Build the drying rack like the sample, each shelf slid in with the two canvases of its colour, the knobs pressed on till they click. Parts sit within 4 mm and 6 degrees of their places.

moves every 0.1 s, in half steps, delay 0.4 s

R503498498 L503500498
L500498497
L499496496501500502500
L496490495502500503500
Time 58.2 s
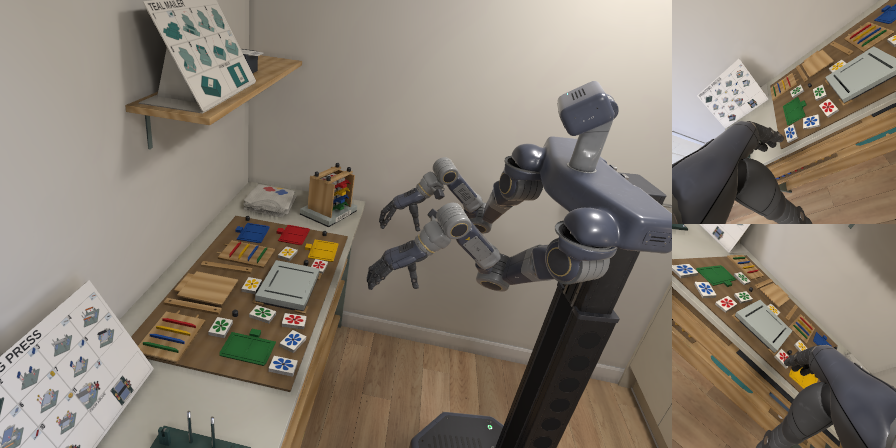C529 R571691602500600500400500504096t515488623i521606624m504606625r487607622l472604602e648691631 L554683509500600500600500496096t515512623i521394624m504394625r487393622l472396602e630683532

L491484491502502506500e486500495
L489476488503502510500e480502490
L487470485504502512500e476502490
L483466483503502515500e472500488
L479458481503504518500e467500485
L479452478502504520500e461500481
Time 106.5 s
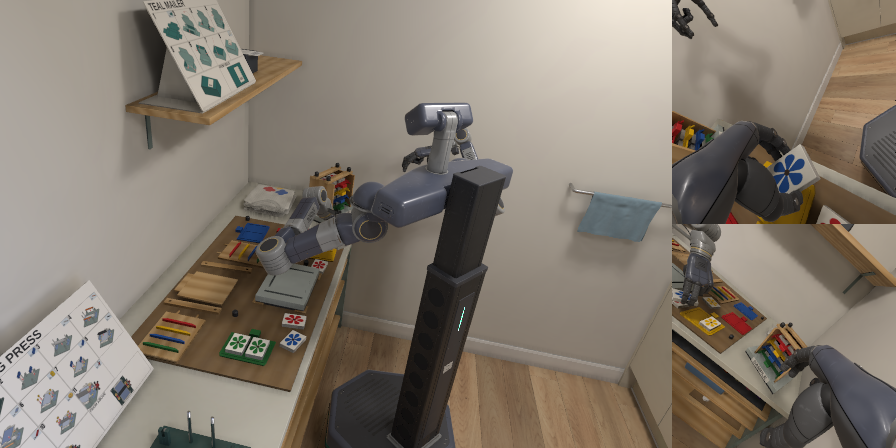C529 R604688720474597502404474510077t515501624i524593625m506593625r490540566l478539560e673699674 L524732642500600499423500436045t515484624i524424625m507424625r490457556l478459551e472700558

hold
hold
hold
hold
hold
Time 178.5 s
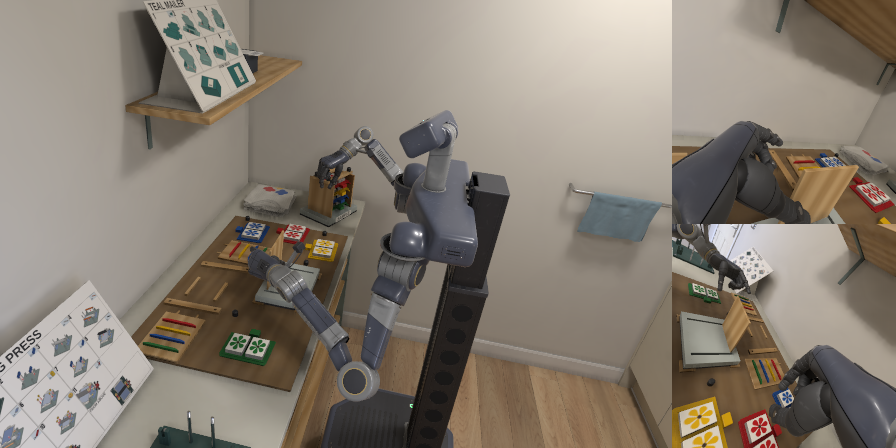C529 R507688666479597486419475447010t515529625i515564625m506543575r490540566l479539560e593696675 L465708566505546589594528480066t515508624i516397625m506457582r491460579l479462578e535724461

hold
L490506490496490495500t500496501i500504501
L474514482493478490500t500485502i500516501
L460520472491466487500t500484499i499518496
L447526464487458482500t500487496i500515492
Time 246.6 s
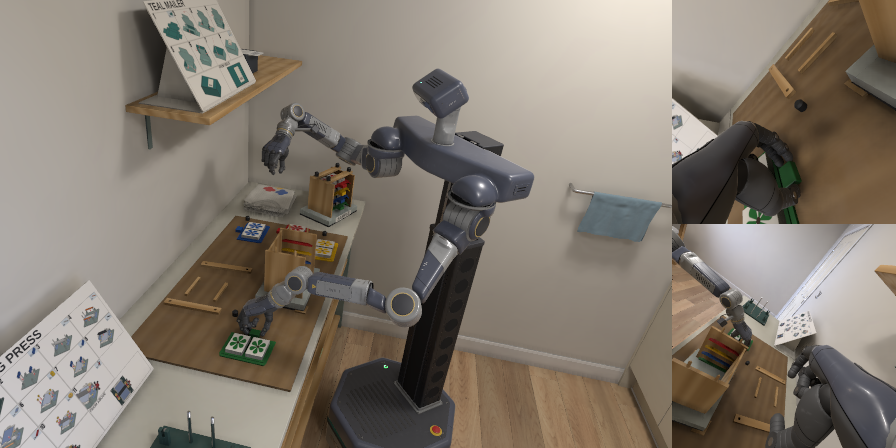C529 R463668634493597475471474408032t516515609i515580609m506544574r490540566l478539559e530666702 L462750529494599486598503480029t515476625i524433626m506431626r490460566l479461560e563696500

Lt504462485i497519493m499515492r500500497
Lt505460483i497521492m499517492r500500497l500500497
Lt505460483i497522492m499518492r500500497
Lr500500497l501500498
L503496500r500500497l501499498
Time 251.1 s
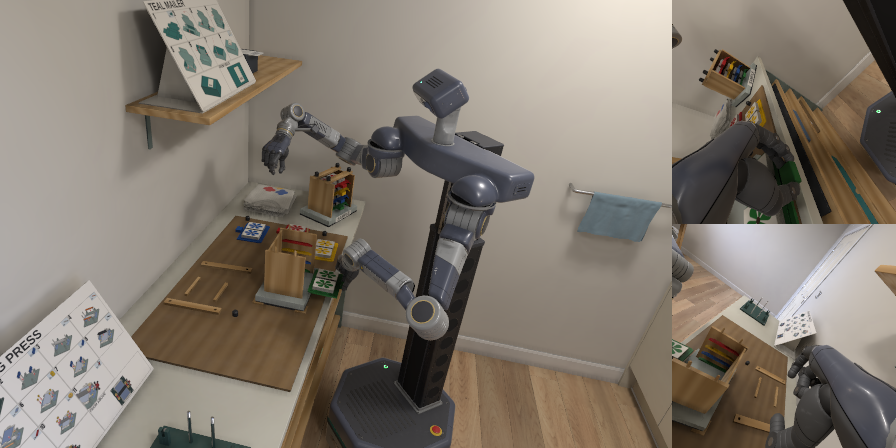C529 R464668634493597475471474408032t516515609i515580609m506544574r490540566l478539559e529665702 L530738580477597507483503401024t516474624i524436626m507435625r490457555l478458551e576693488

L502500496
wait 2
L503498500
hold
L503498500500502500500
L503496500500506500500
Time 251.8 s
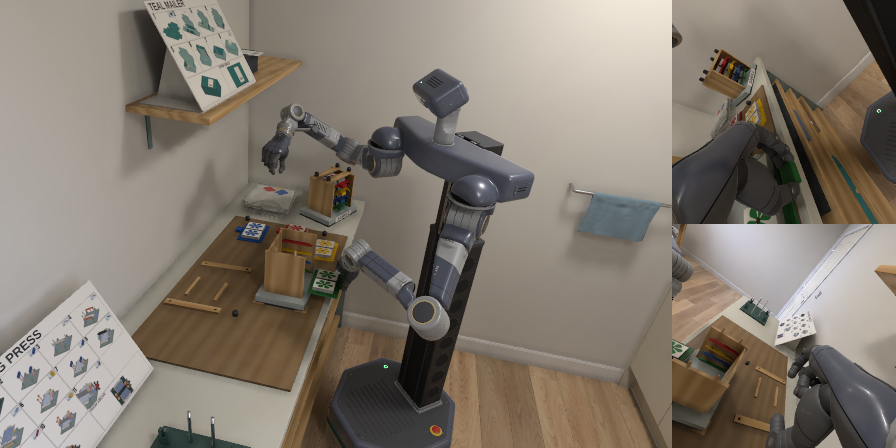C529 R463668634493597475471474408032t516515609i515580609m506544574r490540566l478539559e529666702 L529738580477597507484503401024t516474624i524436626m507435625r490457555l478458551e576693488

L496496501500506500500
L487496502
L479498505
L475498506
L479500505
hold
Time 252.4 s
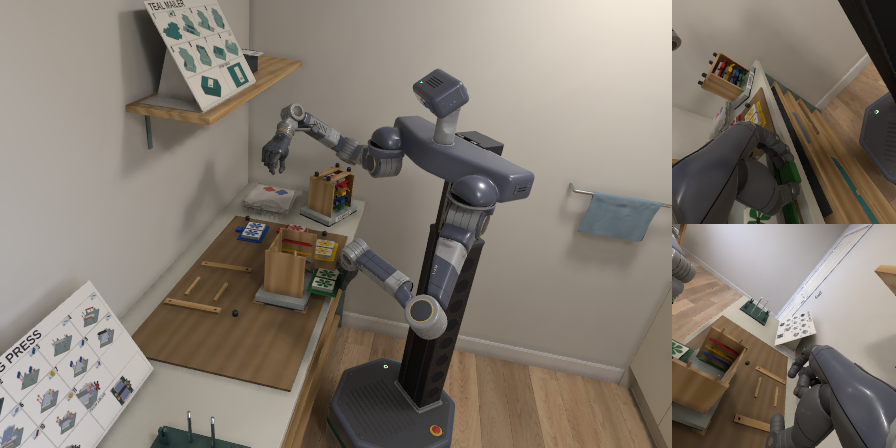C529 R464668634493597475471474408032t516515609i515580609m506544574r490540566l478539559e529666702 L529738581478597508480503402024t516474624i524436626m507435625r490457555l478458551e575693488

L500498500
hold
hold
L487502502502500499500
L469506505
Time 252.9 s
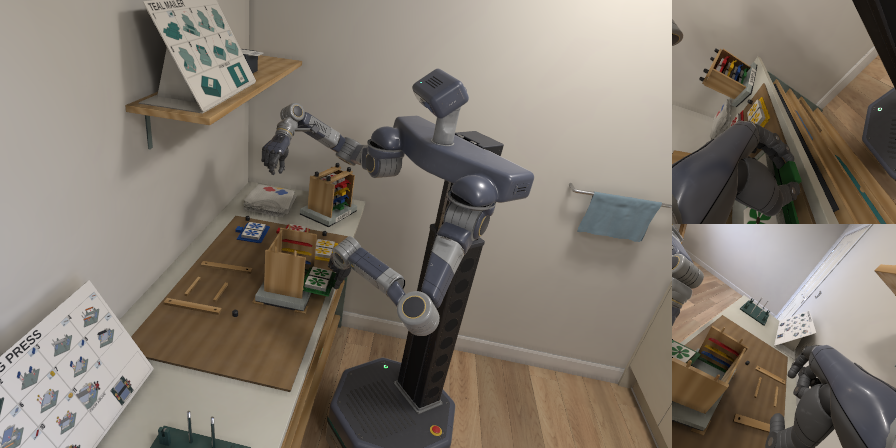C529 R463668634493597475471474408032t516515609i515580609m506544574r490540566l478539559e529666702 L523738582478597507480503402024t516474624i524436626m507435625r490457555l478458551e570692490

L458506506502502499500
L453504510500500497500
L453502510
L457500509500500500500
L470498507
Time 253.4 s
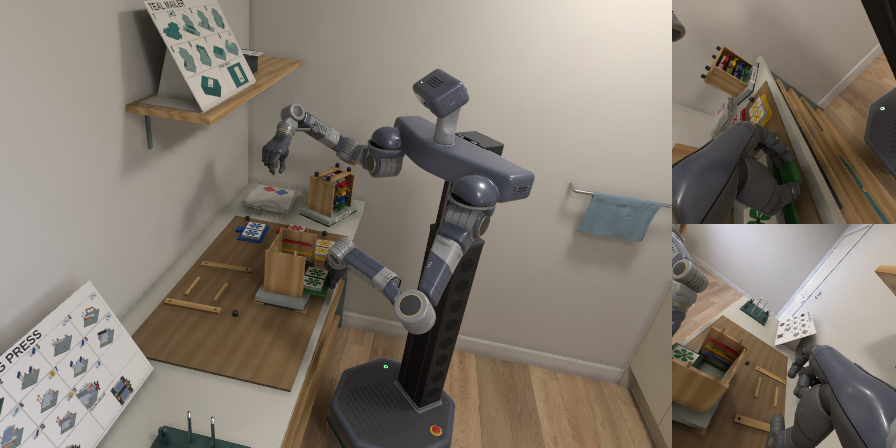C529 R464668634493597475471474408032t516515609i515580609m506544574r490540566l478539559e529666702 L519739583479598508480504402024t516474624i524436626m507435625r490457555l478458551e568692492

L481498504
hold
hold
hold
L502500499t502480494i498512496m499510496
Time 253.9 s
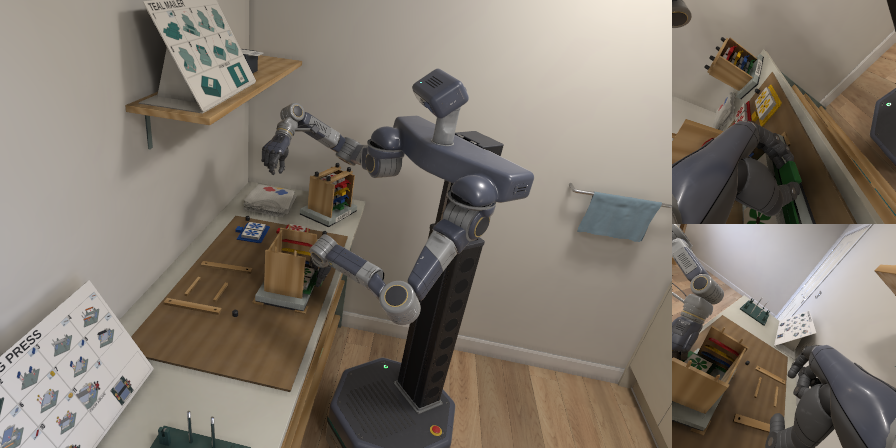C529 R463668634493597475471474408032t516515609i515580609m506544574r490540566l478539559e529666702 L507739585481598508480505402024t516474624i524436626m507435625r490457555l478458551e559691498

Lt499500500i500501500m500501500
L503498500t500501500i500498500m500499500
Lt500502500i500497500m500497500
Lt501502500i500496500m500496500
Lt500506500i500492500m500493500r500501502l500501501
Lt500503500m500495500r500504504l501503503
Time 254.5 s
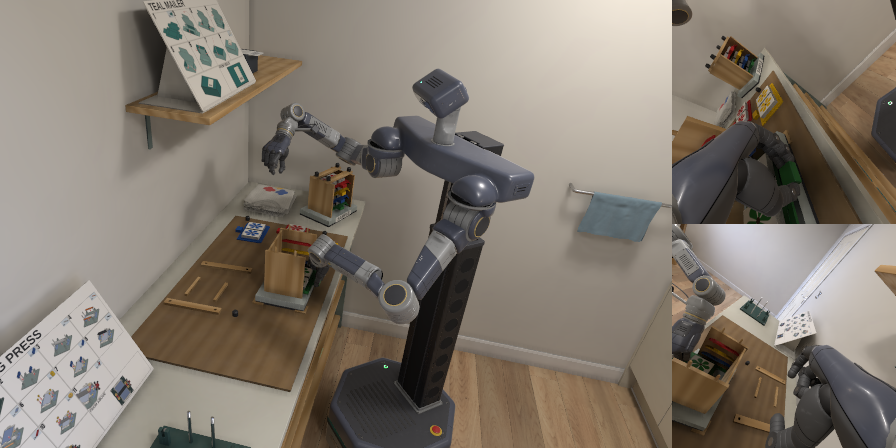C529 R464668634493597475471474408032t516515609i515580609m506544574r490540566l478539559e529666702 L506740585481598508480505402025t515475624i524435626m507435626r490457555l478458551e559691498

Li500497499r500501505l500501504
Lt500499500r500501503l500501503
Lr500499505l501501506
hold
hold
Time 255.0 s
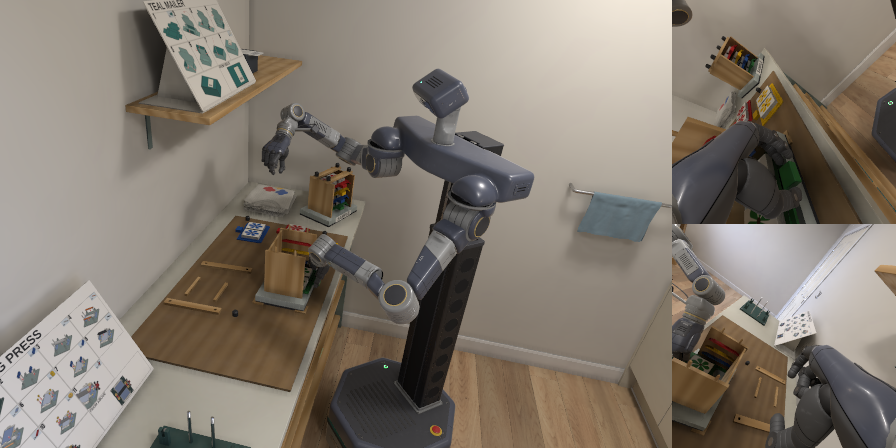C529 R463668634493597475471474408032t516515609i515580609m506544574r490540566l478539559e529666702 L507739585481598508480505402039t515481625i524427626m507427626r490459557l478459552e559691498

L512500496r500500502
L524500495e509498489
L533498494r500501501
L536498489500500503500r500501501
L528504480499500513500
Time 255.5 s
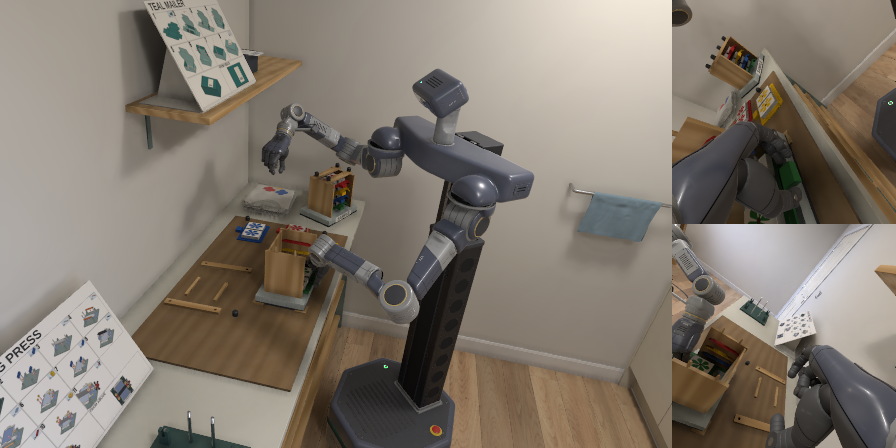C529 R463668634493597475471474408032t516515609i515580609m506544574r490540566l478539559e529666702 L507739585481598508480505402038t516480625i524427625m507427626r490459564l479461559e559691498

L516508471500500524500
L508510467501500529500
L503508470501500529500
L488504487500500517500
L470500502
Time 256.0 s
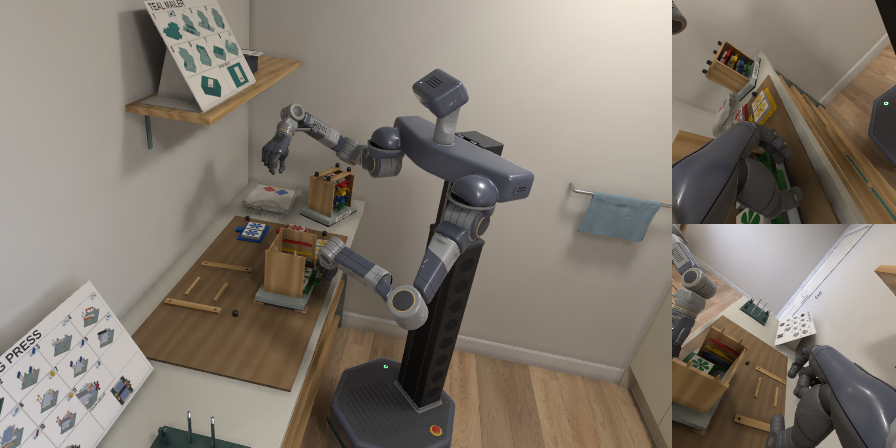C529 R464668634493597475471474408032t516515609i515580609m506544574r490540566l478539559e529666702 L513740582474596508480503402038t516480625i524427625m507427626r490460566l479461559e568693492

L463500507
L469500505500500500500
L476500505m499500499
L482498503
L490498503
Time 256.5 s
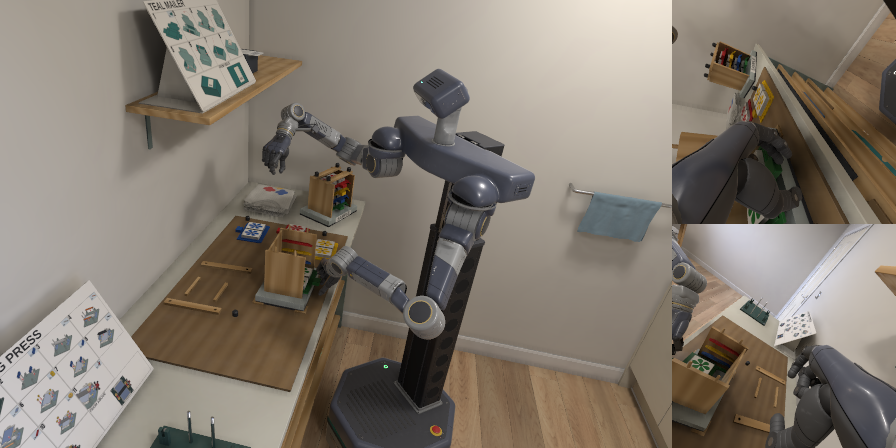C529 R464668634493597475471474408032t516515609i515580609m506544574r490540566l478539559e529666702 L509741578459591509480500402038t516480625i524427625m507427626r490460566l479461559e572695491

L496498501
L506498498
L516498495
hold
L509500499
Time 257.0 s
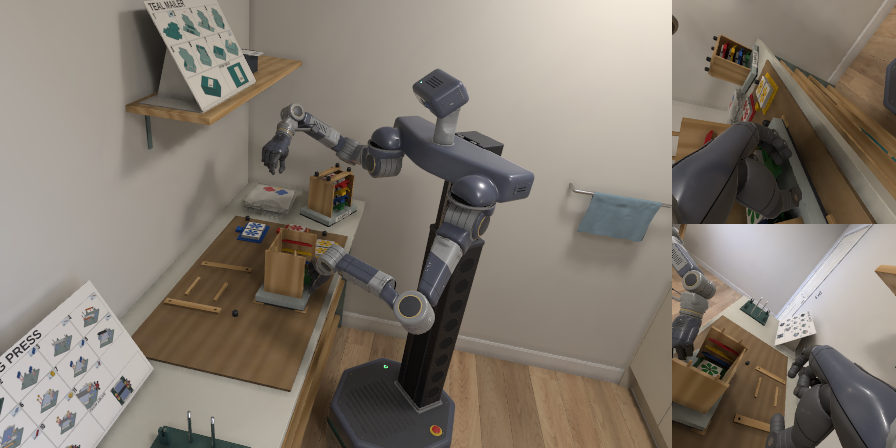C529 R464668634493597475471474408032t516515609i515580609m506544574r490540566l478539559e529666702 L503742579459591509480500402038t516480625i524427625m506427625r490460566l479461559e568694493

Le498494497
hold
hold
hold
Rt501498503i500503505m500500504 L502498499
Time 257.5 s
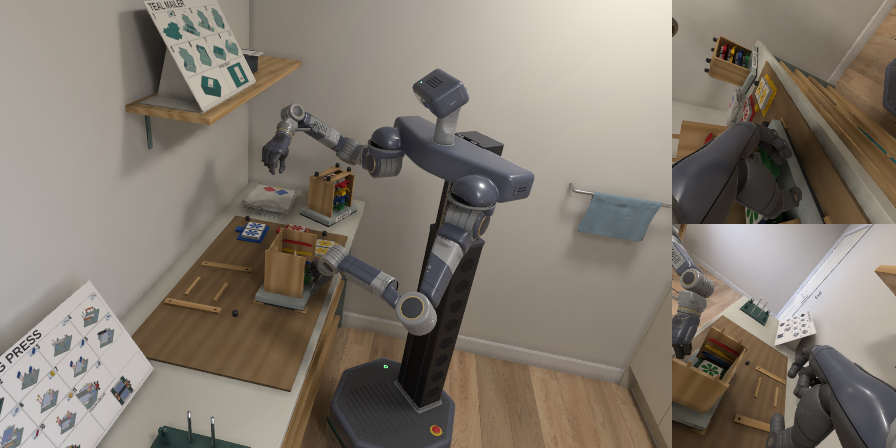C529 R464668634493597475471474408032t516515609i515580609m506544574r490540566l478539559e529666702 L505741578459591509480500402038t516480625i524427625m506427625r490460566l479461559e570694493

Rt501491511i502511513m499504522
Rt502483514i504520514m498526542
Rt498479510i505520508m500552543
Rt500484504i506509503m501555526
Rt499491500i505503501m502534507
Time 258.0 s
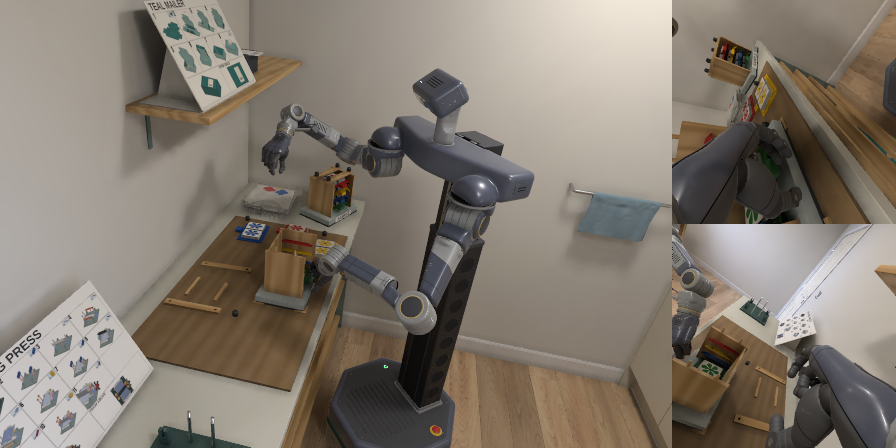C529 R463668634493597475471474408035t516513611i515582613m506543577r490540566l478539559e529665702 L505741579459591509480500402038t516480625i524427625m506427625r490460566l479461559e569694492

Rt499496499i503502500m501516500
hold
hold
hold
hold
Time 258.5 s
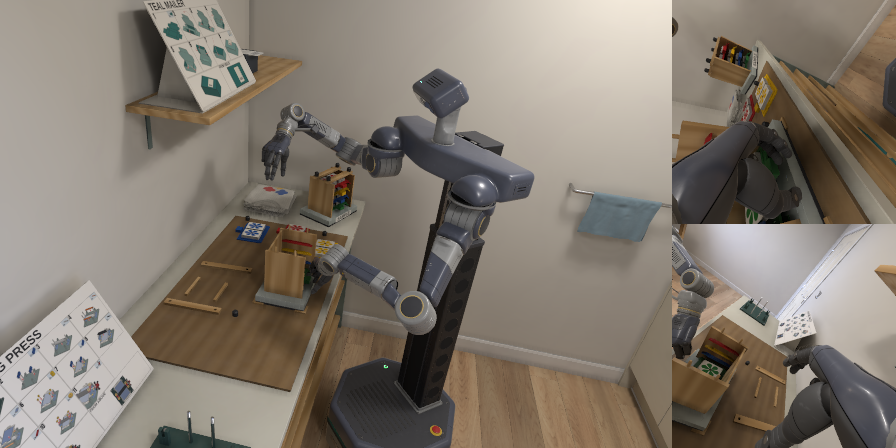C529 R463668634493597475471474408096t516489623i523604625m506602625r490540566l478539559e529665702 L505741579459591509480500402038t516480625i524427625m506427625r490460566l479461559e569694492

hold
R499508506500512500500t500510502i500496501m500496500 L520488493
R492520513502526499500t500517502i500488501m500488500 L537476483503496500500
R487532519504540499500t500516501i500487501m500488500 L542462459504488499500
R483540525504550499500t500511500i500489500m500488500e532540496 L540452436506480495500
R478544528503556498500t500511500i500489500m500488500e521568482 L537448421508474494500
R476546528502558499500t500514500i500489500m500488500e511580467 L533448417511470495500
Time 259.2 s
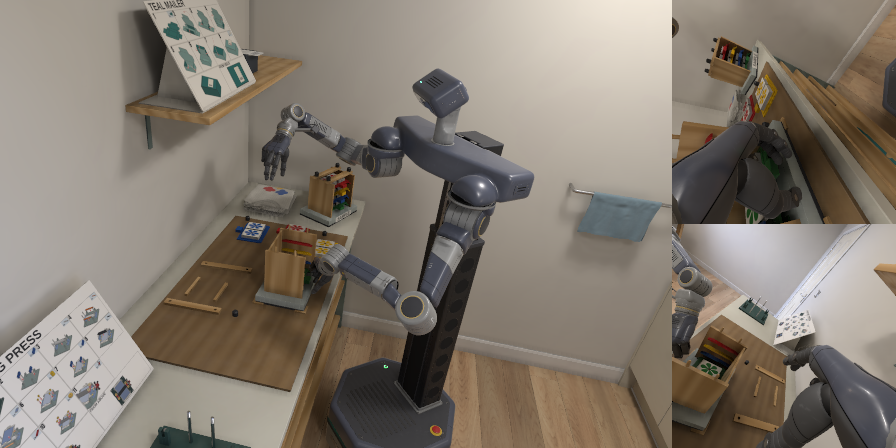C529 R463670635492597476465475410095t515493624i524602625m506604625r490540566l478539559e532667702 L507740578459591509480500402038t516480625i524427625m506427625r490460566l479461559e573694490

R474546529504558499500t500507500i500489500m500488500e502582459 L532448415510470493500
R474546529503558498500t500503500i500490500m500490500e496582451 L533446417510470493500
R474546529503558498500t500502500i500495500m500495500e489580441 L532446415510470493500
R475548530503558498500i500497500m500497500e489574437 L532446415510470493500
R477548529502558496500i500497499m500498499e492554449 L532446415511470495500
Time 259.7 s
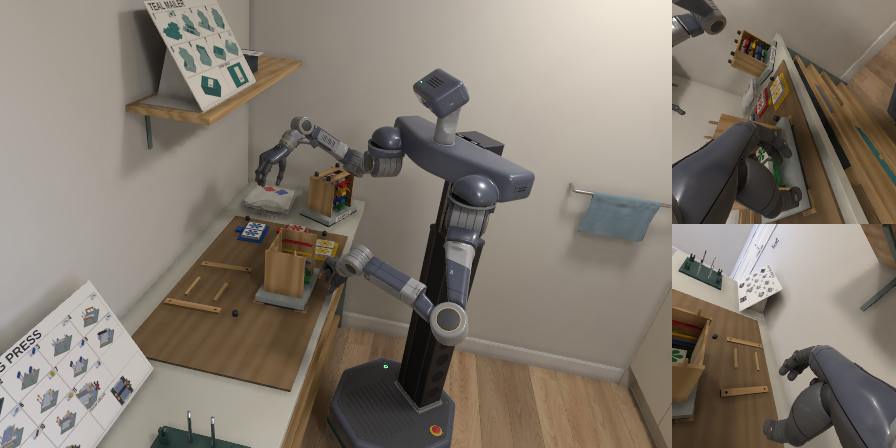C529 R456681643484598485426478436052t515515625i524582626m506583625r490540566l478539559e538684697 L517727559461592507502509400038t516480625i524427625m506427625r490460566l479461559e596692480

R475548530500558497500t501510498i500493498m500493498r500501498l501501499e496534464 L532446415511470495500
R475548530500558497500t500501500i501500500m500499500r500501500l501500500e494524472 L532446415510470493500
R474548532500560497500t500499500i500503501m500502501r500500501e488518474 L533448417510470493500
R472548530500560497500m500503501l500500501 L530448416510470493500
R472548530500558497500 L530446416510470493500e552472507
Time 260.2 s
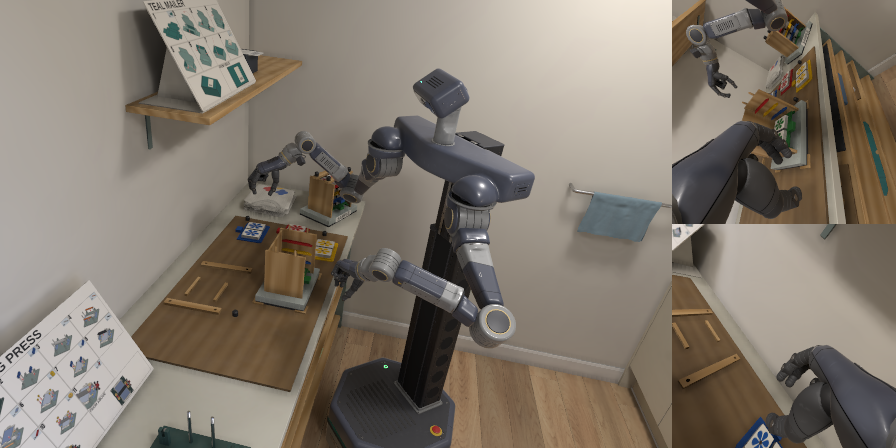C529 R449693650482598495404481479042t515518625i524574626m506575625r490540566l478539559e536699684 L525714538464593505528517406038t516480625i524427625m506427625r490460566l479461559e616688479

R474550532498558497500 L532446415511470495500e545470507
R472548533498558497500 L532448415511470495500e542472507
R472548533498558497500 L530448416510470493500e535470504
R474546532496558498500 L530446416510470493500e528468502
R474546532496558498500 L530446416511470495500e526468501
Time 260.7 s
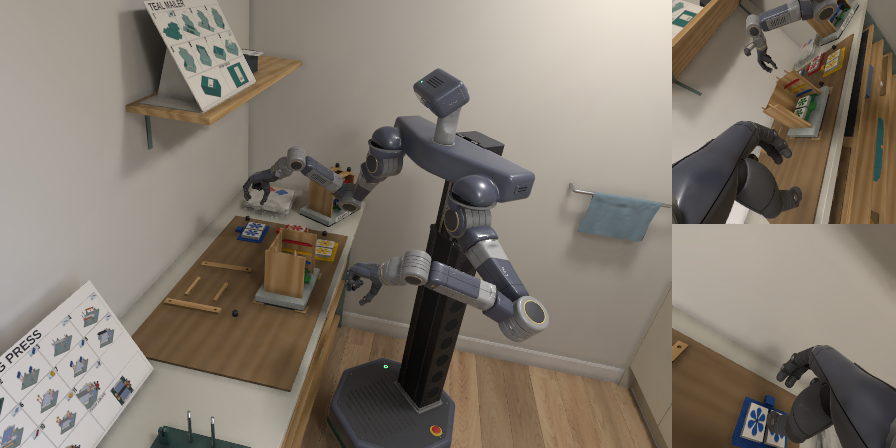C529 R441707659484599503407484533040t515519624i524574626m506574625r490540566l479539560e533704677 L534699515468595505555523420038t516480625i524427625m506427625r490460566l479461559e633682481

R472546533496558498500 L533446417511470495500e524464500
R472546533496558498500 L533446417510470493500e519460496
R474548532494558499500 L532448418508470494500e514460495
R473548534494558499500 L528452426508474494500e511462495
R473546534494558499500 L525458435508476494500e505466494
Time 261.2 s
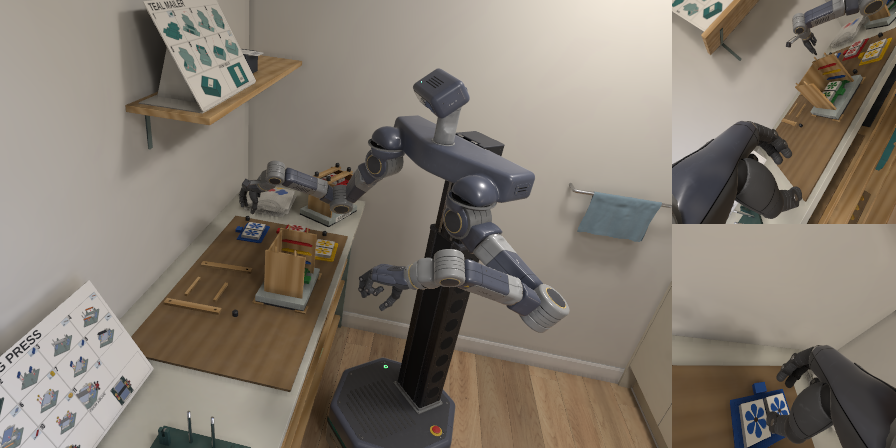C529 R434720668490599507438489578040t515519624i524575626m506574625r490540566l479539560e523704671 L542684491471596506576527441038t516480625i524427625m506427625r490460566l479461559e643674483

R475544530496554501500 L519468451505482496500e504472495
R480540527496546501500 L515478467503488498500
R489538518496532501500 L507488483
R494534512497518500500 L504496495500498500500
R500520507500508500500
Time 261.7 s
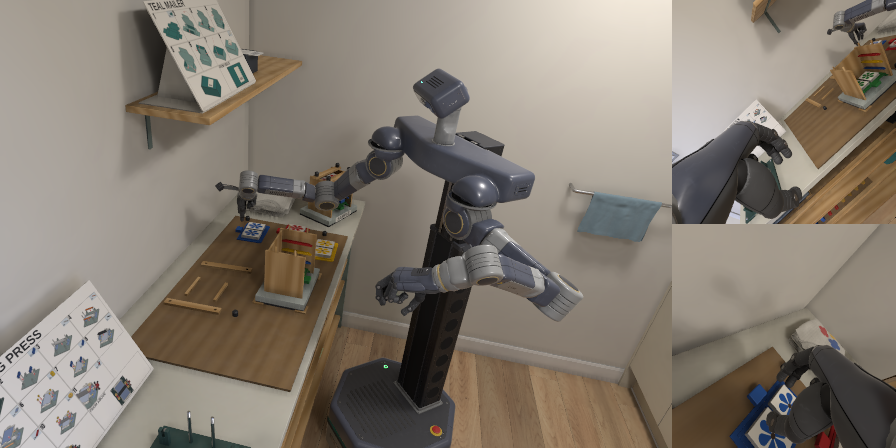C529 R426733677496600506488494599040t515519624i524575626m506574625r490540566l479539560e507697664 L550671470475596508590526466038t516480625i524427625m506427625r490460566l479461559e647664482

hold
hold
R501500502500500500500
hold
hold
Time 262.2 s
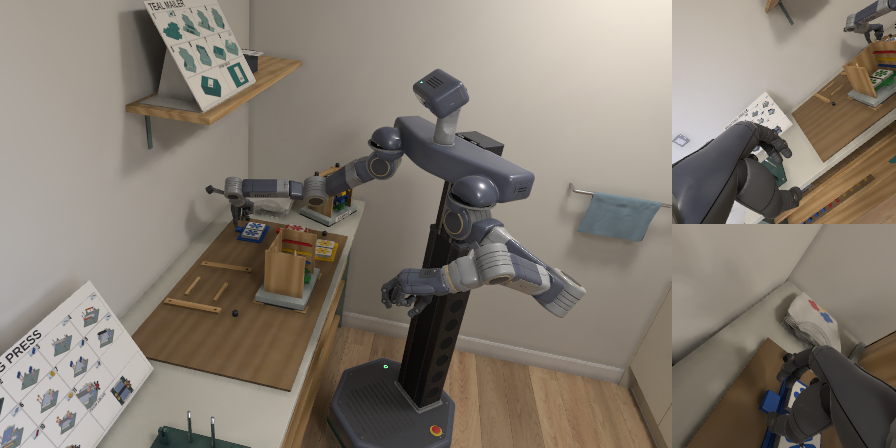C529 R422743681497600504515497599040t515519624i524575626m506574625r490540566l479539560e499692658 L552668465475597508592526471038t516480625i524427625m506427625r490460566l479461559e648662481

hold
hold
L502498503
hold
hold
L501500502
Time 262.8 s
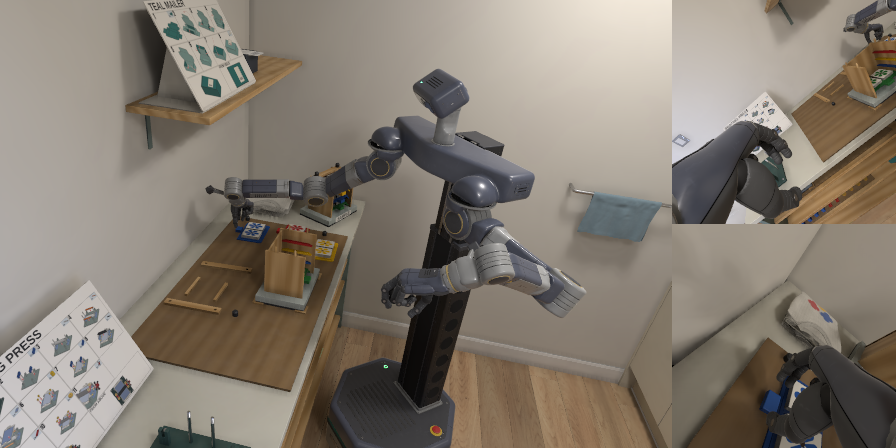C529 R422743681497600504515496599040t515519624i524575626m506574625r490540566l479539560e499691658 L552668465476597508592526471038t516480625i524427625m506427625r490460566l479461559e648662481

R503498500
hold
R504506502
R504520502
R504528502
R503528500
R503524500t500506500i500494500m500495500
R502516499
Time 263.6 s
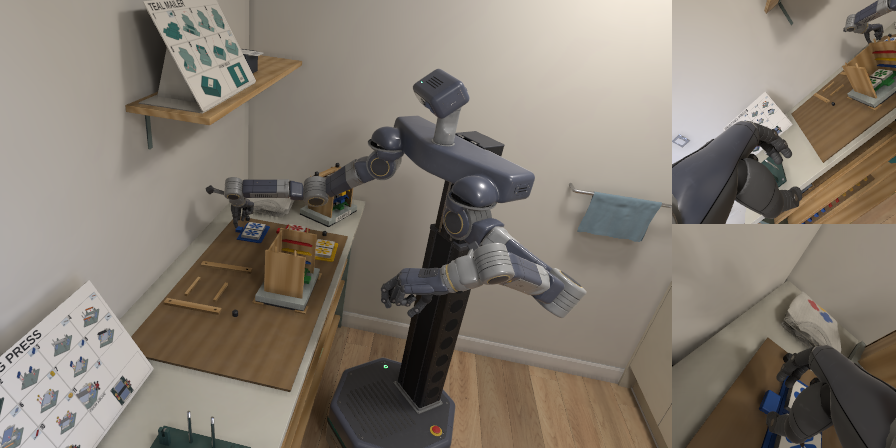C529 R423743681497600504515496599040t515519624i524575626m506574625r490540566l479539560e499692658 L552668465476597508592526471038t516480625i524427625m506427625r490460566l479461559e648662481

R503510500t500505500i500494500m500495500
Rt500504500i500494500m500495500
Rt500504500i500494500m500495500
Rt500499500i500499500m500495500
Rt501514496i499492497m500494497r500500498l500500499
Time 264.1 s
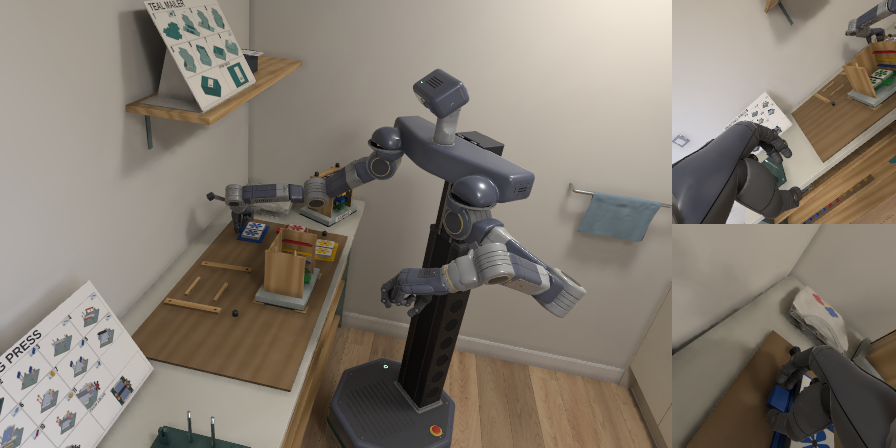C529 R423750681497600504515496599031t515524624i524569626m506570625r490540566l479539560e499693656 L552668465476597508592526471038t516480625i524427625m506427625r490460566l479461559e648662481

R502500499t503529490i498485495m499488495r500500497l500500497
Rt505540483i497480493m499484492r500500497
Rt503532488i498484495m499487494r500500497l501500497
Rt503527491i498486496m500489496r500500497
Rr500500497l501501498
R501490502r500500497l500501498
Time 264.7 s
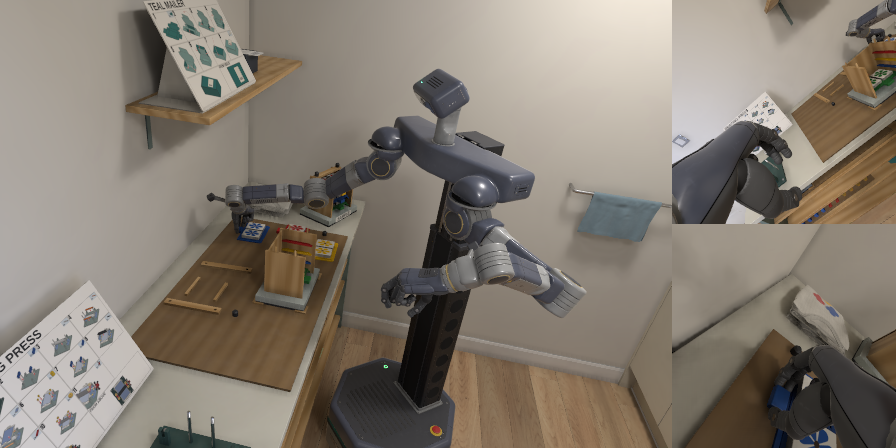C529 R423751681497600504515496599025t515526624i524565625m506566625r490540565l479539558e499693656 L552668465476597508592526471038t516480625i524427625m506427625r490460566l479461559e648662481

R501474502
R501452502m499488495r500501497l500500498
R503428500
R503410500t503530489i498483495m499486494l500501498e492478520
R501400502t504534486i498482493m499484492r499501498
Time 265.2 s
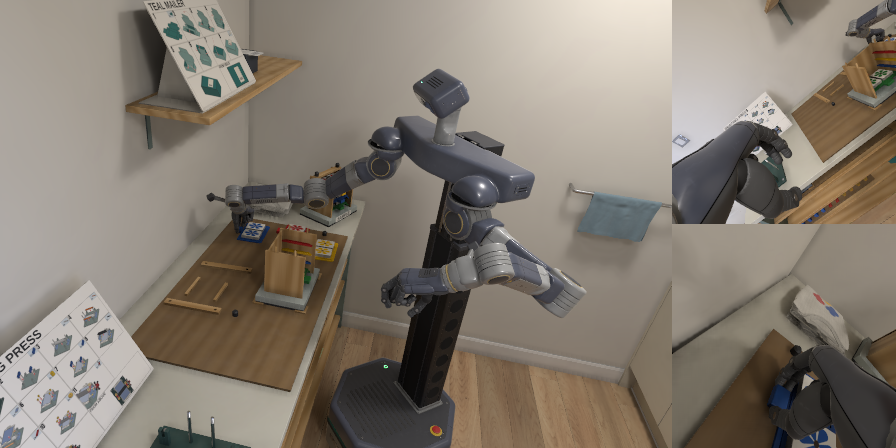C529 R423750681497600504515496599025t515527624i523566626m507566625r490540560l479540554e499693656 L552668465476597508592526471038t516480625i524427625m506427625r490460566l479461559e648662481

R501396502t504537484i498480493m499483492
R503398500r499501499l500501499
R503398500r500502499
R501396502
R501402502
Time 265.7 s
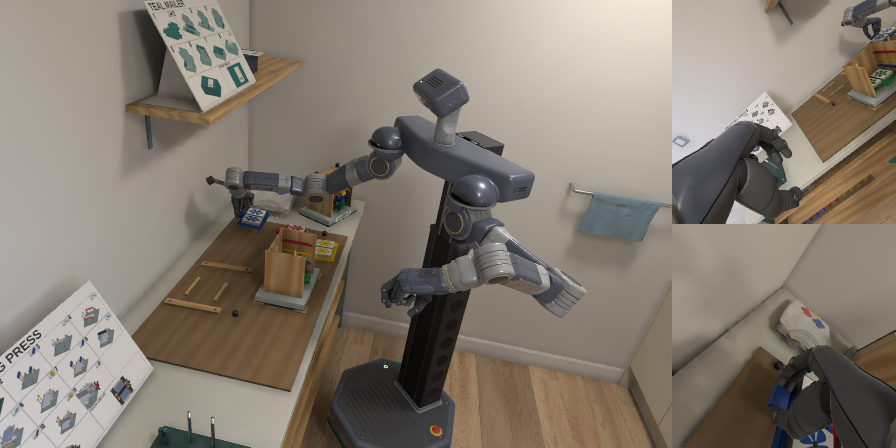C529 R423730681497600504515496599024t515527624i523566626m506566625r490541557l479541552e499689661 L552668466476597508592526471038t516480625i524427625m506427625r490460566l479461559e648662481

R503412500
R500426500e478482469
R500442500e474502437
R504464499e482506444
R503482500e493502470
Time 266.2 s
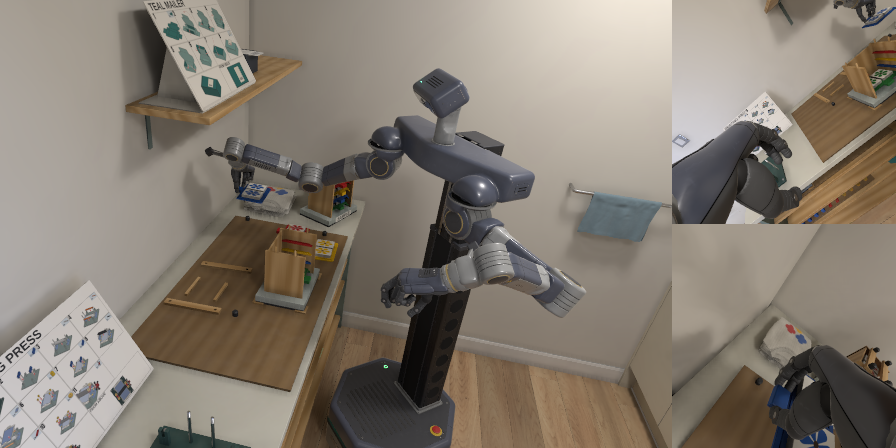C529 R423700681497600504515497599024t515527624i524566626m505566625r490543556l478542551e493677663 L552668466476597508592526471038t516480625i524427625m506427625r490460566l479461559e648662481

Re497498492
hold
hold
hold
hold
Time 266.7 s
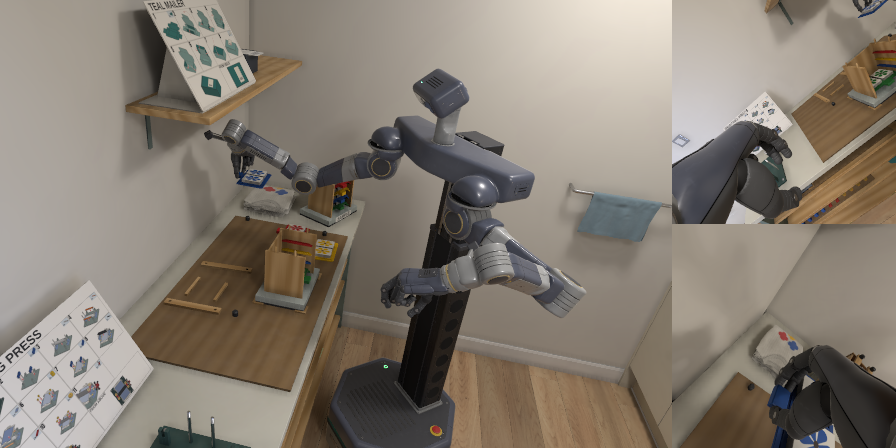C529 R423689681497600504515497599024t515527624i524566626m505566625r490543556l478542551e489678654 L551668465476597508592526471038t516480625i524427625m506427625r490460566l479461559e648662481

B499504495
B497512485
B495522471
R509494496 B493531459
B492539449
